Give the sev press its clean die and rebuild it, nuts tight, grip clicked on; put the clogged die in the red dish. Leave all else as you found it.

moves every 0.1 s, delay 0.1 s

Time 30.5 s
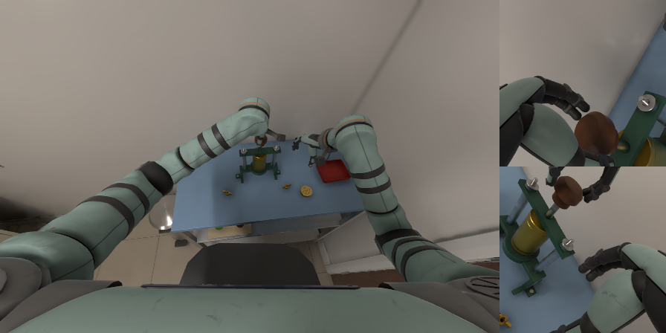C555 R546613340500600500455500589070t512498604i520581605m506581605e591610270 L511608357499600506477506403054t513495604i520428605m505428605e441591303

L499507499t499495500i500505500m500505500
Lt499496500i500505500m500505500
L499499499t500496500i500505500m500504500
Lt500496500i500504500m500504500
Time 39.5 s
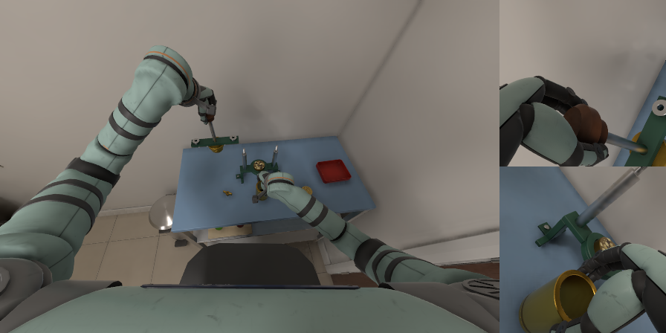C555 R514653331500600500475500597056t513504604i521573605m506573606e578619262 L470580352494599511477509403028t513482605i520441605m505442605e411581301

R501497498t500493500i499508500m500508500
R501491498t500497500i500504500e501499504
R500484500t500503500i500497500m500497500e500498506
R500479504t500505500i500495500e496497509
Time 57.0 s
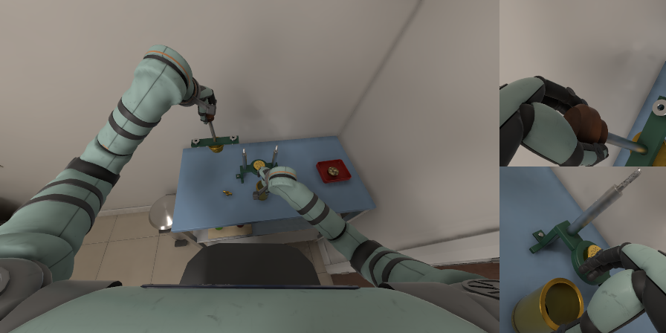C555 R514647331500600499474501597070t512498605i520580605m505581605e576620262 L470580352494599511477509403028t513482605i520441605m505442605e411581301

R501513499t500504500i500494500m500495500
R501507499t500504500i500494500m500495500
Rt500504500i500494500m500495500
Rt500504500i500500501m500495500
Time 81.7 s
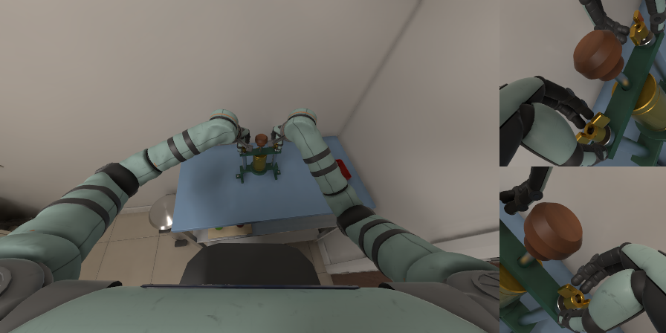C555 R526620359500600500481500598033t513517605i520562605m506562605e570610283 L494620356500600500464500407034t512485604i519437606m505439605e420588300

R504478499500495500500 L496474497500496500500i501498500
R506477499500490500500 L492470496500492500500
R509478498500486500500 L491474495500491500500
R510481498500485500500 L492481496500493500500
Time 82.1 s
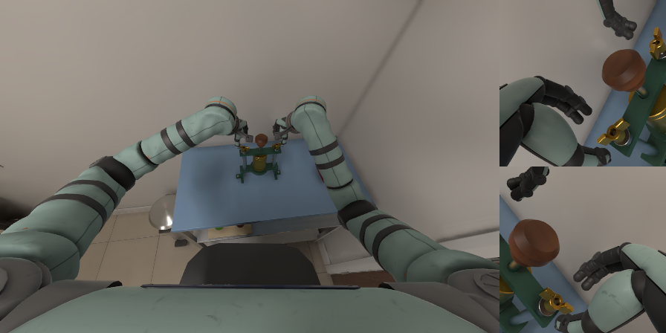C555 R528611359500600500471500596040t512513605i520566605m506565605e570607286 L492609355500600500472500404040t513487604i520434606m505435605e420585303

R508485498500488500500 L495489497500496500500
R505489499500492500500
R502494499500495500500
L500499499
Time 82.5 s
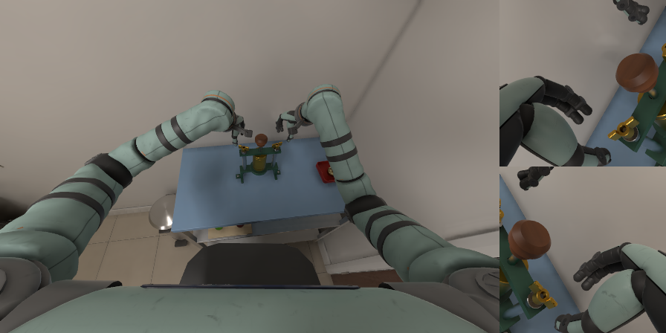C555 R531606359500600500456500590040t512513605i520566605m506565605e574604288 L490605354501600500477500403040t513487604i520434606m505435605e418583303

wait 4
L500498498
hold
hold
hold
Lt504499500i500497500m500499500
Lt525486499i501484499m500489502
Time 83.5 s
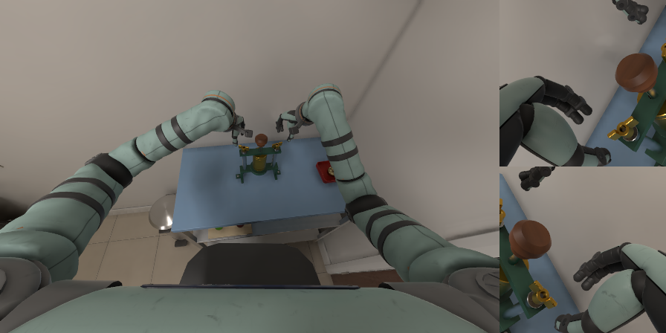C555 R531606359500600500455500589040t512513605i520566605m506565605e575604288 L490605354500600500477500403040t513487604i520434606m505435605e418583303

Lt541467488i502464490m500467500
Lt539450473i502456481m499450490
Lt516444463i501466481m499453481
Lt491454468i500481486m499471482
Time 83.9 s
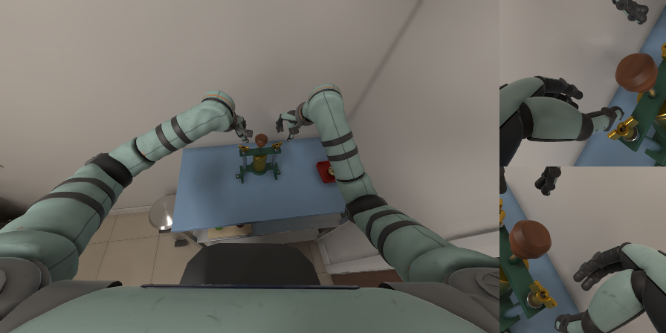C555 R531606359500600500455500589040t512513605i520566605m506565605e575604288 L490605354500600500477500403045t554458595i522400598m505402606e418583303

Lt490475481i500491492m499487489
Lt494493494i499499499m499497497
Lt499506504i494518515m499518512
Lt494518511i491546524m499561515
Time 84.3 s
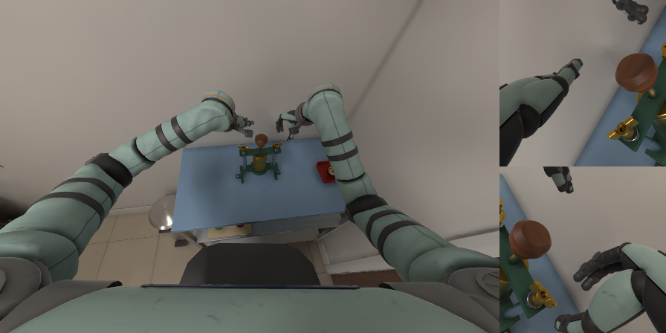C555 R531606359500600500455500589040t512513605i520566605m506565605e575604288 L490605354500600500477500403026t551415563i522381584m504373588e418583303

Lt485528510i494566518m501583487
Lt474535502i498558506m502566462
Lt476530495m502530462
Li501514497
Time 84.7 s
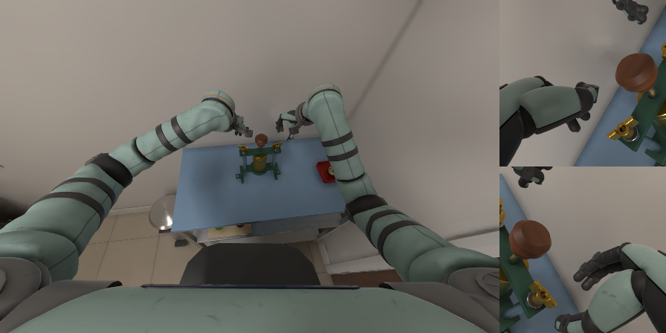C555 R531606359500600500455500589040t512513605i520566605m506565605e575604288 L490605354500600500477500403000t536442574i514444608m504457583e418583303

Lt493509496i500506498m500501493
Lt496503498
Rt504502500i500503500m500501500 Lt498501499i500501500
Rt525514498i501516499m500510501 Lt499501499
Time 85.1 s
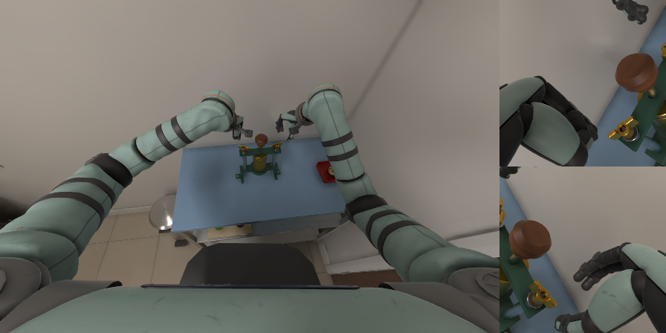C555 R531606359500600500455500589040t512513605i520566605m506565605e575604288 L490605354500600500477500403000t521462570i514460605m505464563e418583303

Rt542533488i502534492m499528501 Lt499500499
Rt540549474i502545481m499546492 Lt499500498
Rt516556463i501534481m498545485
Rt491547467i500519486m499529485
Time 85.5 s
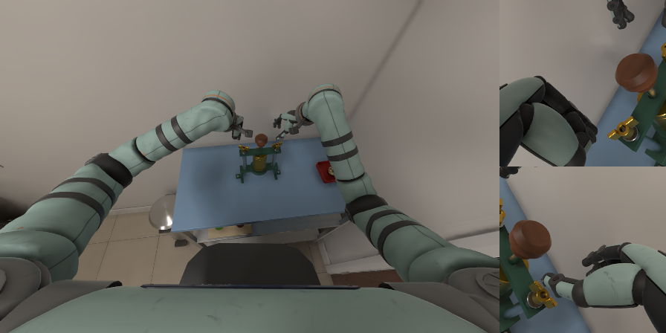C555 R531606359500600500455500589043t555541595i522599598m505594606e575604288 L490605354500600500477500403000t519463569i514460605m505464562e418583303

Rt488526481i500508492 Lt499500499
Rt493508495i499500500m499503497
Rt498494506i494482515m499484509
Rt494482511i491454524m499444511
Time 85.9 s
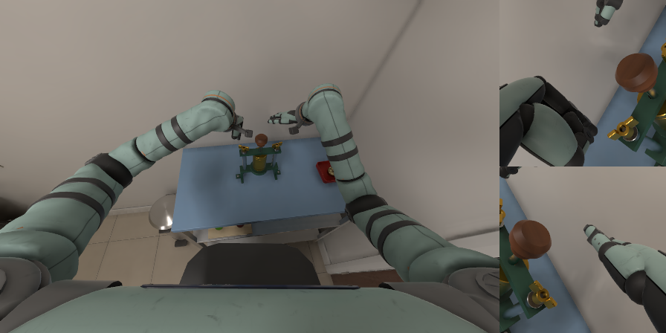C555 R531606359500600500455500589022t551585563i522618584m504623592e575604288 L490605354500600500477500403000t518463568i514460605m505464562e418583303

Rt485471510i494434518m501421484
Rt475464501i498442506m502437462
Rt475468494m502471461
hold
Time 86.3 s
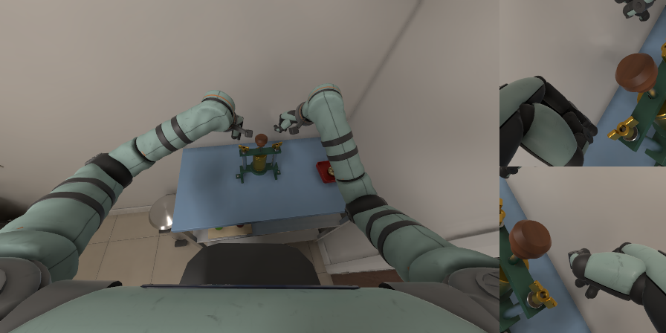C555 R531606359500600500455500589000t536559574i514555608m504543582e575604288 L490605354500600500477500403000t518463567i514460605m505464562e418583303

Rt492492496i500495498
Rt498498499i500498500
R499500500501500501500t498498499i500498500 L502501500501500499500
R498503502502500503500 L505504502503500498500
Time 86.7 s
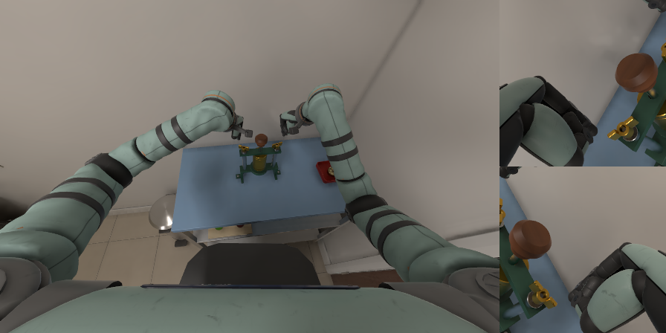C555 R531606359500600500455500589000t519539568i514541605m505537562e575604288 L490605354500600500477500403000t518463567i514460605m505464562e418583303

R496508505504500506500 L508508504506500495500
R495513508506500509500 L513512506508501493500
R495516508507500510500 L514516507508501492500
R496519506506500508500 L511519506507500493500
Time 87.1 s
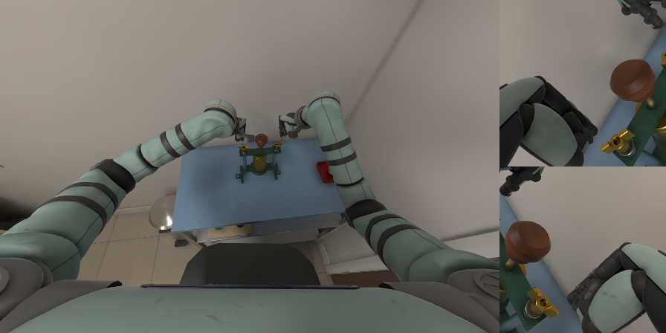C555 R530609361493600504455493589000t518537568i515539604m505537562e575607285 L493609356506600506477507403000t518463567i514460605m505464562e419587301

R497520504503500505500 L506520503505500496500
R498518501 L502518500
R501512498 L501512497501500499500
R506504496501500500500 L503505493
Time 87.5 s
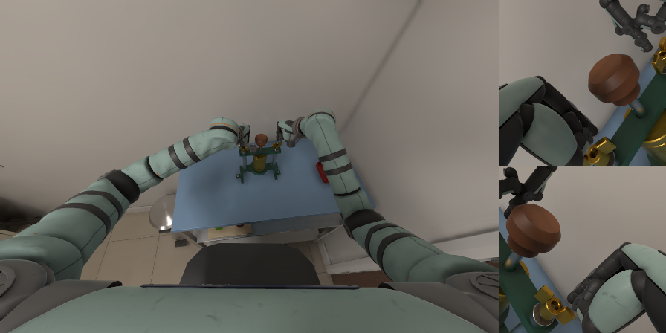C555 R528618364483598510456483588000t518537568i515539604m505537562e574611280 L498618359514598514477517404000t518463567i514460605m505464562e420593298

R508499494 L503500490
R508498491 L502498488
R506499488 L498499487
R504499485i500501500 L494499486i500501500
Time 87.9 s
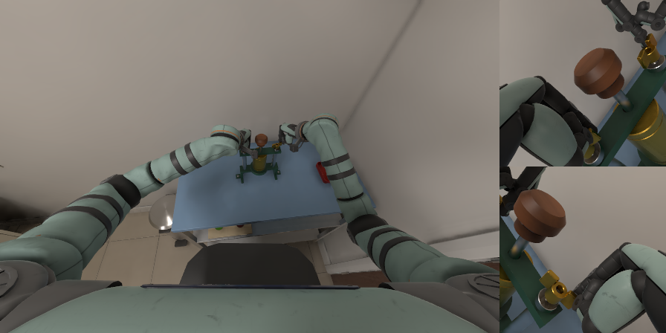C555 R531620362483598511456482588000t518537568i514540604m505537562e577612277 L499620355514598515477517404000t518463567i514459605m505464562e420595296

R499499483 L489498487
R491498482i500501500 L482499491
R484498487 L479499499i501504499
R478499496 L480499509
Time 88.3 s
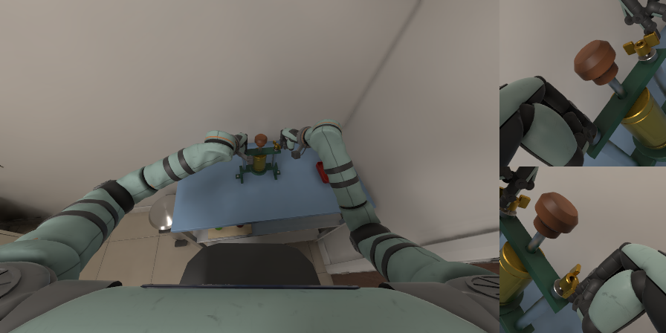C555 R530620355483598511456482588000t518537568i515540604m505537562e577615272 L494620351514598515477518404000t518463567i514459605m505464562e415596292

R478499506 L486499517i500501500e494490506
R484499515i500502501 L496499522
R493500519 L507499520i499498501
R504500520i499503501 L516499514i499496501
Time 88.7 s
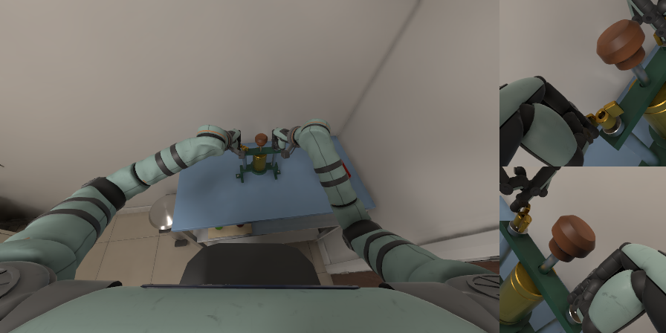C555 R523620358483598511456483588000t518537568i515537604m505537562e573614276 L490620357514598514477517404000t518463567i515464603m505464562e413593295

R514499515i499503501 L520498504i499496501
R521498507i499504501 L521498493
R521498497 L516498484
R518498488 L508499478i499497501
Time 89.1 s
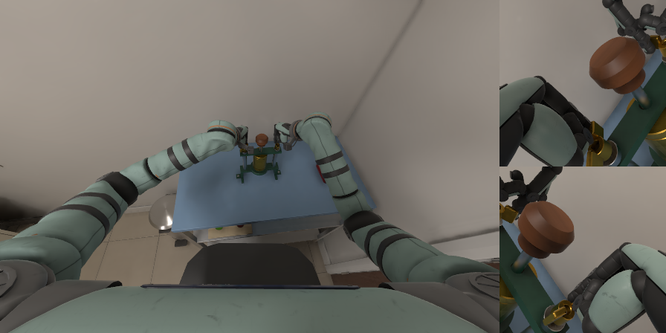C555 R526620363483598511456483588000t518537568i515540604m505537562e575611279 L496620360514598514477517404000t518463567i515462604m505464562e420593297

R511498481i499503501 L499499478i499497501
R502498478i500502500e502508486 L489499481i499497501
R492499480i500501500e495507489 L482498489i500501500
R483499486i500497499e491505495 L478499499i500502499
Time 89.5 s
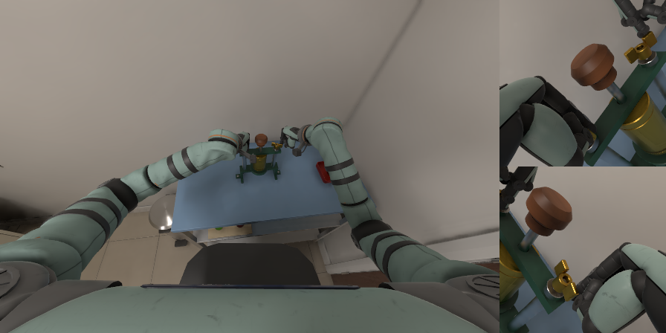C555 R531620357483598511456482588000t518537568i514545606m505537562e578614273 L497620351514598515477518404000t518463567i514456606m505464562e417596293

R478499495e488501502 L479499509i500502499
R476499504i500496499e486498509 L484499516i500501500
R481499513i500499500 L493499521i499499501
R491500519 L505499521i500499500
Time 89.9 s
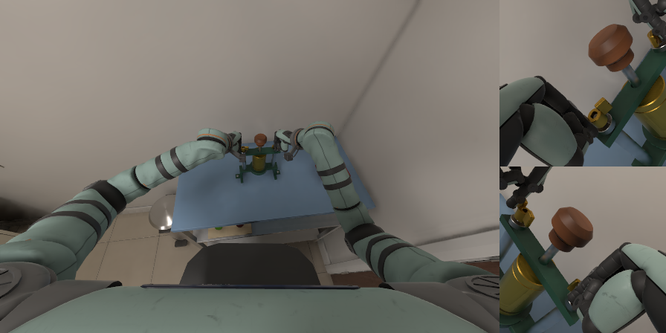C555 R524620356483598511456482588000t518537568i515539604m505537562e573615274 L490620355514598514477517404000t518463567i515462604m505464562e412595293

R502499520 L515499515i499497501
R513499517 L521499506i499498501
R519499508i499503501 L521498495i499495502
R522498499 L517498485e509503501
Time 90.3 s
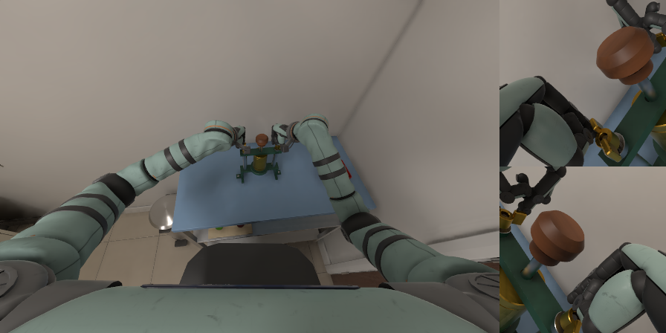C555 R525621363483598511456483588000t518537568i515539604m505537562e574612279 L495621360514598514477517404000t518463567i515462604m505464562e419593296

R519498489 L509498479
R512498482 L500499477
R503498479 L490499481i500501500
R493499479 L483499488i500503499
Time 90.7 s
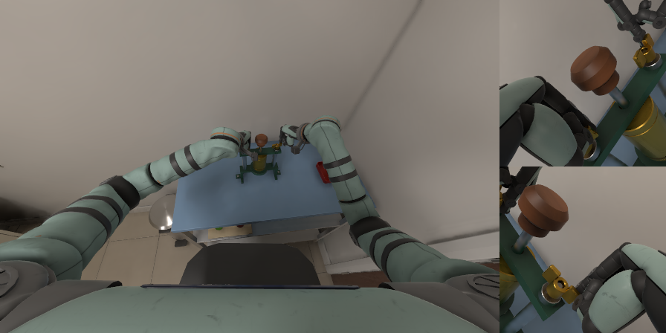C555 R532620360483598511456482588000t518537568i514544606m505537562e578613275 L499621353514598514477517404000t518463567i514456606m505464562e419596294

R485499485i500497499 L479499497
R479498493i501496499 L478499508
R477498502 L483499515i500502499
R480499512i500498499 L492499521i500501500
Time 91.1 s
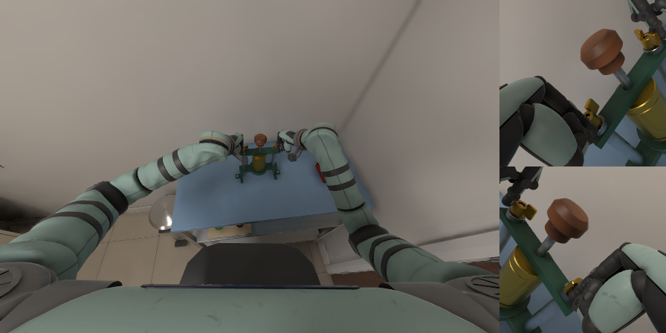C555 R527621355483598511456482588000t518537568i514541605m505537562e576615273 L491621352514598515477518404000t518463567i515461604m505464562e412595292

R489500518 L503499521
R500500521 L514499516
R510499517i499504502 L518499508i499496501
R515499509i499504502 L518498499i499496501
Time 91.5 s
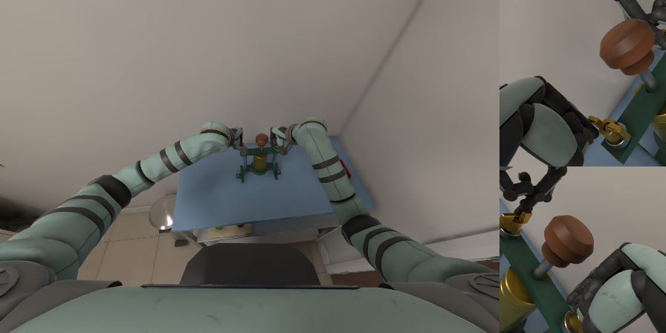C555 R523621361483598511456483588000t518537568i515536603m505537562e574612278 L493621360514598514477517404000t518463567i515463603m505464562e417593296

R513498503 L514498494
R507498500 Li499498501
Ri500501500 Li499499501
L500499498i500501500
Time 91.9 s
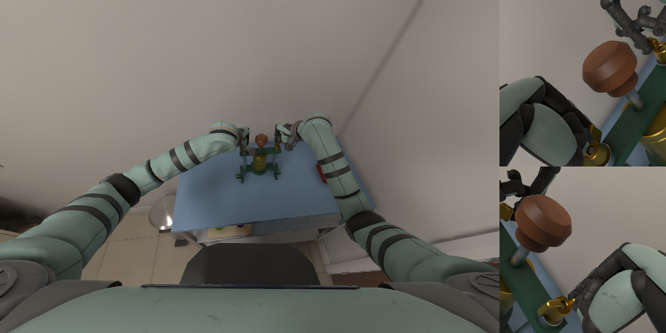C555 R527621364483598511456483588000t518537568i514540605m505537562e575611279 L497621359514598514477517404000t518463567i514459605m505464562e420594296

Li500501500
hold
R502498498 L501499498
R506498496e500502497 L503499494i500501500e500499501
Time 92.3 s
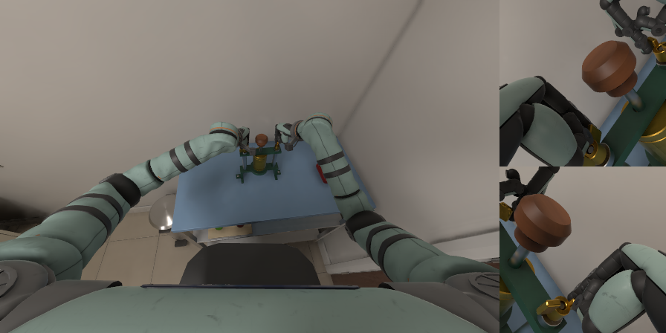C555 R527621364483598511456483588000t518537568i515539604m505537562e575611279 L498621359514598514477517404000t518463567i514458605m505464562e420594296

R511498494 L505499488
R513499488 L503498483i500502499
R511499482 L499498480
R503498480 L491499482i500503499
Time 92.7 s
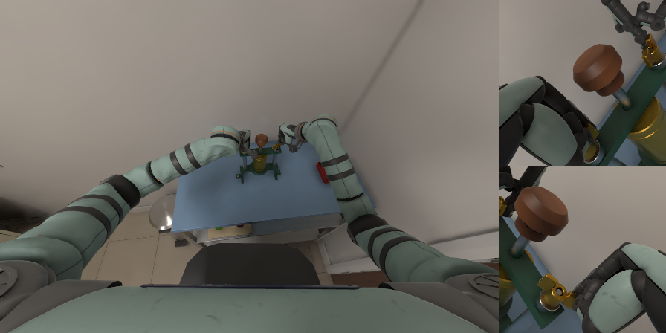C555 R531621361483598511456483588000t518537568i515540604m505537562e577612276 L499621355514598514477517404000t518463567i514456606m505464562e420595295

R493498480i499502501 L483499488
R484498485 L478498498i500505499
R478499493i499503501 L477498508
R477499504i499501500 L485499516i501504499
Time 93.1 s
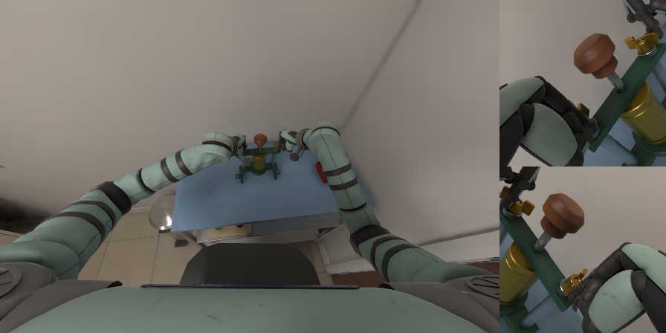C555 R528621355483598511456482588000t518537568i514541605m505537562e576615272 L493621351514598515477518404000t518463567i514459605m505464562e413596292

R481499514 L494499522
R492500520 L505499521i500501500
R503500521 L515499515
R513499516i499504501 L520500505i499497501e517498509
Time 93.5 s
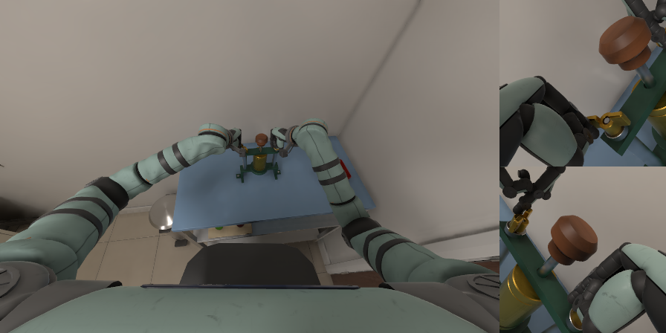C555 R523621360483598511456483588000t518537568i515539604m505537562e573613277 L491621359514598514477517404000t518463567i515464603m505464562e415594295

R519498509i499504501 L522499495i499497501
R519498499i499505502 L517498487i499496501
R517498492i500499500 L510498483i499499500
R511498488 L503498483i499498500
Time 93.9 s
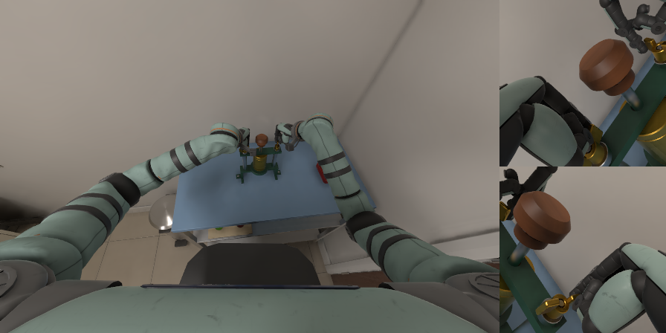C555 R529621363483598511456483588000t518537568i514546606m505537562e576611278 L498621358514598514477517404000t518463568i515461604m505464562e420594296

R506499487i501493498 L497499486
R501499488 L494499489i499498501
R499499489 L493499491i499498501
R497499491 L492500493
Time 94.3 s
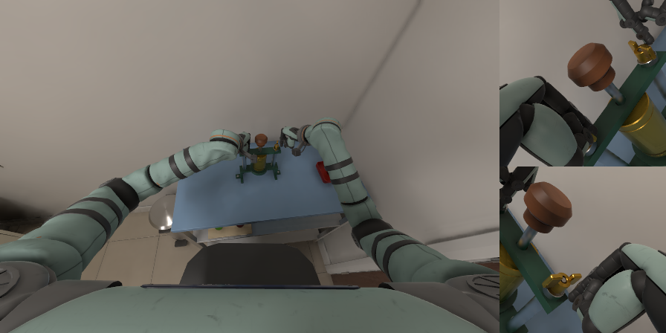C555 R532621359483598511456482588000t518537568i514541605m505537562e579613274 L498621353514598515477518404000t518463567i514459605m505464562e419596294

R496499492e496504496 L491500495i500502499
R494499492e495503497 L489500497i500503499
R493498493e496502498 L488500499i500502499
R492498495 L487499500i500503499
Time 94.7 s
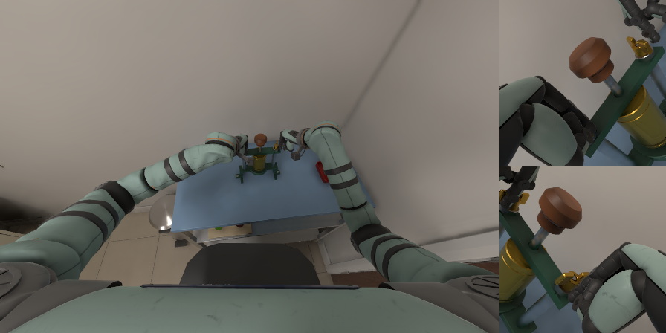C555 R531621356483598511456482588000t518537568i514540605m505537562e577615272 L496621351514598514477518404000t518463567i514456606m505464562e415597293

R491499495 L485499501i500504499
R491498496 L484500502i500505499
R491498497 L484500503
R491498498 L483500504i500505498
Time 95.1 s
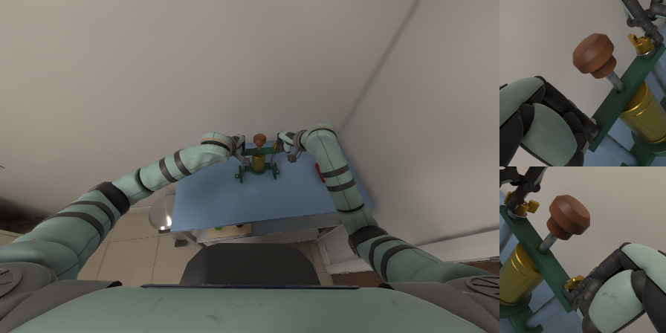C555 R527621354483598511456482588000t518537568i514540605m505537562e575615272 L493621351515598514476517404000t518463567i514456606m505464562e412596292

R490498498i500501500 L482500505i500506498
L482500504
hold
Ri499503501 Li499507497
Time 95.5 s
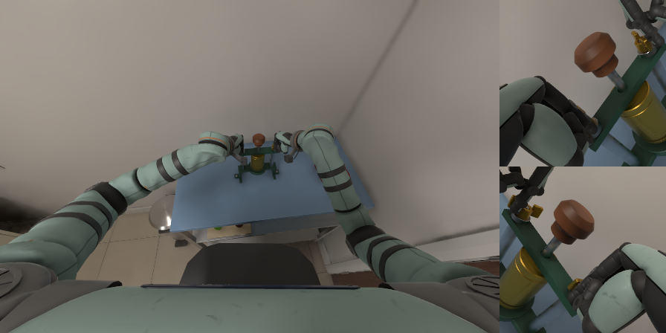C555 R525621354483598511456482588000t518537568i515540604m505537562e572616272 L491621351515598514476517405000t518463567i515457606m505464562e410596292

Ri499504502
hold
R494498501i500502501 L484500504i500508497
R491498505i500499500 L487499503i500508497
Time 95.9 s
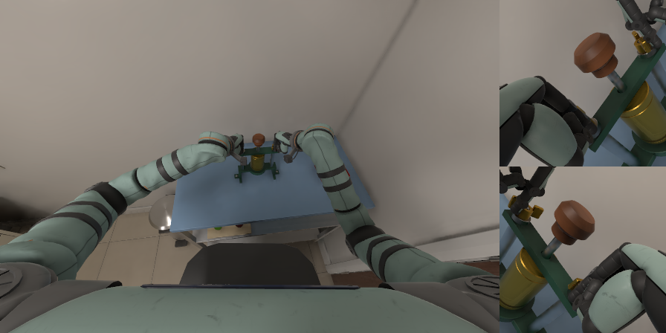C555 R524621354483598511456482588000t518537568i514542605m505537562e572616272 L491621351515598514475517405000t518463567i515458605m505464562e409596292

R489497508i500498499 L492499501i500508497
R490497507 L496498500i500507497
R492498505 L500495499i501507497
Ri499505502 L502489499
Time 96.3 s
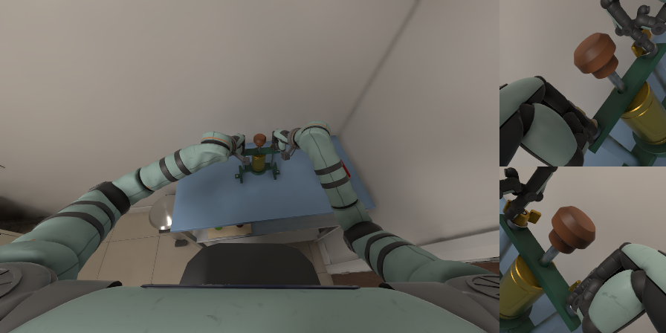C555 R523621356483598511456483588000t518537568i515535603m505537562e572615274 L494621351515598514476517404000t518463567i514460604m505464562e413596292

R499499500i499506502 L503483499e505493508
Ri499506502 L504482499e503492508
L503486500i499496502
Ri499506502 L502492500i499495502
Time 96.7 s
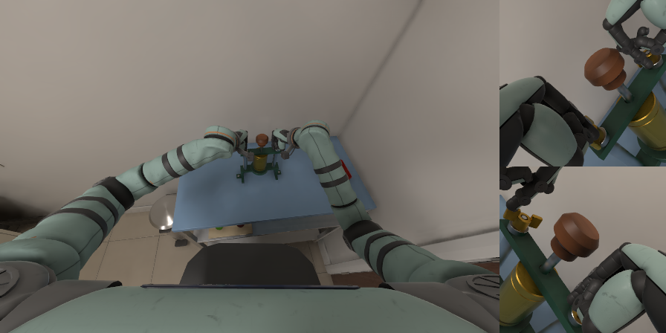C555 R524621357483598511456482588000t518537568i515537603m505537562e574614275 L496616351514598514477517404000t518463567i516466602m505464562e417594295

Ri499507502 Li499495502
hold
hold
Ri499500500
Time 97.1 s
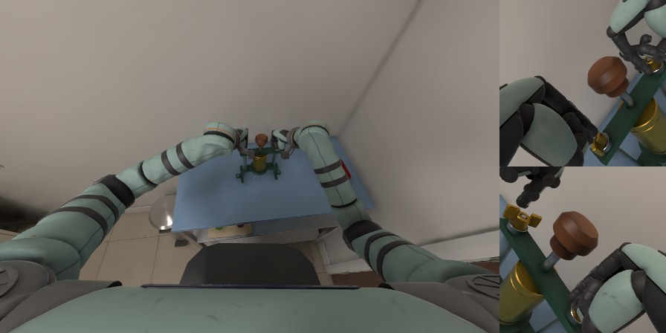C555 R523621357483598511456482588000t518537568i515541604m505537562e574614275 L496614351514598514477517404000t518463567i514460605m505464562e417594296

Ri500499499
Ri500498499 L500499500
Ri500498499
Ri499502501
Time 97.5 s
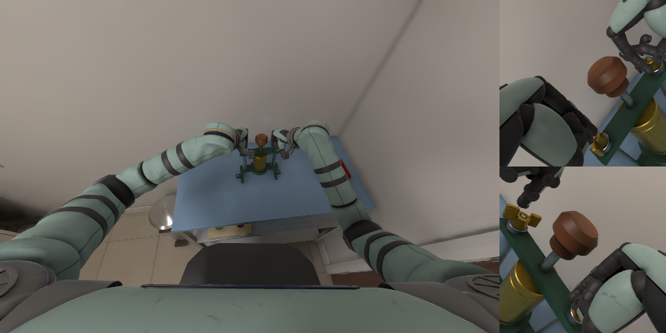C555 R523621357483598511456482588000t518537568i515538603m505537562e574614275 L496614351514598514477517404000t518463567i514460605m505464562e417594296

Ri500498499
Ri500500501
Ri501496499
R499498502i500499500
R497498505i500501501
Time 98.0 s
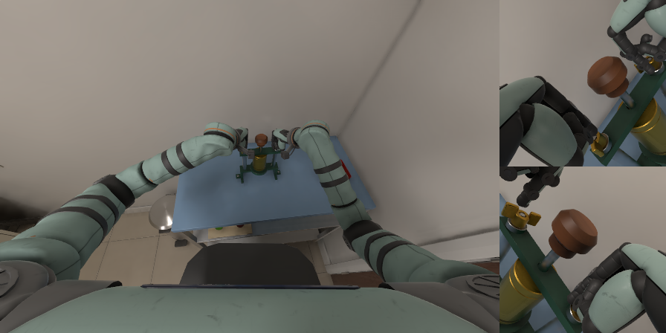C555 R524621357483598511456483588000t518537568i515537603m505537562e574614274 L496614351514598514477517404000t518463567i514460605m505464562e417594296

R497498506i499504502
R499499506i499506502
R501499506i499504502 L500499500
R502500506i499507503
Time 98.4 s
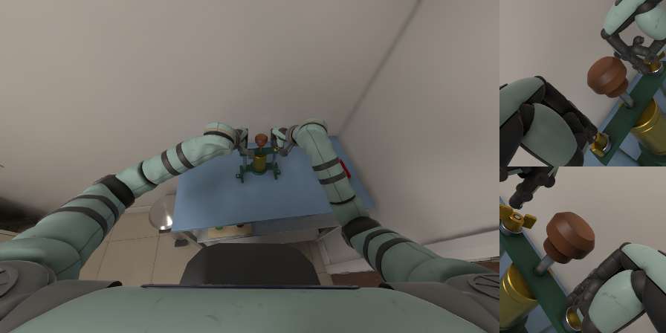C555 R523621359483598511456482588000t518537568i515535603m505537562e573613277 L496614351514598515477517404000t518463567i514460605m505464562e417594296

R502500505i498508503
hold
hold
R502500504i498509503
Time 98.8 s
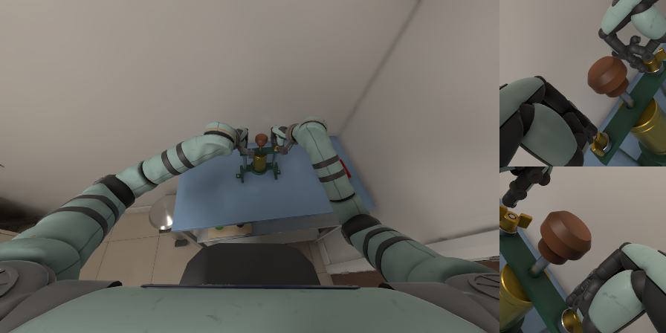C555 R523621361483598511456482588000t518537568i516534602m505537562e573613278 L496614352514598515477518404000t518463567i514460605m505464562e418594296

R503499506i498510504
R505500506i498511504
R506501505i498512504
R505500504i497515504
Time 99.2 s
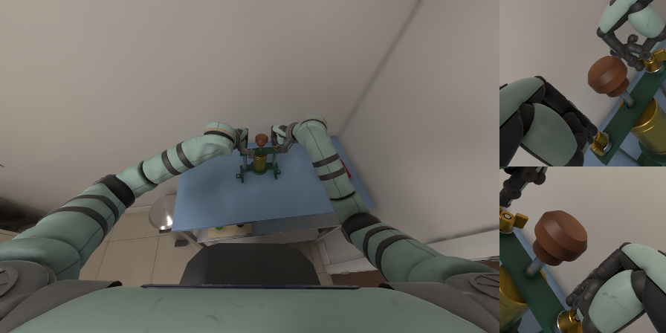C555 R523621363483598511456482588000t518537568i515534602m505537562e573612279 L497614352514598515477518404000t518463567i514460605m505464562e418594296

Ri497516505
Ri497516504
Ri497514504
R504501503i497516504
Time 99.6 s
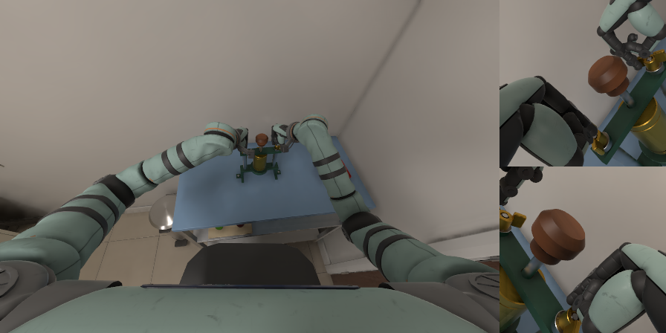C555 R524621363483598511456482588000t518537568i515537603m505537562e574612280 L497614352514598515477518404000t518463567i514460605m505464562e418594297

R505501503i497516504
R507500503i497514503
R510499504
R512499504
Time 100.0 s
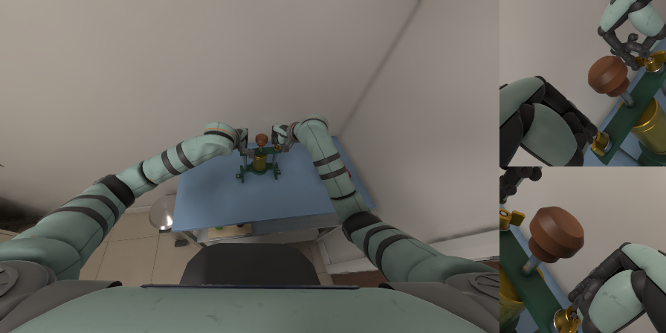C555 R524621363483598511456482588000t518537568i514541605m505537562e574612280 L497614352514598514477517404000t518463567i514460605m505464562e418594296

R513500503i498511502
hold
hold
R505500502i498509502 L502491497499500501500
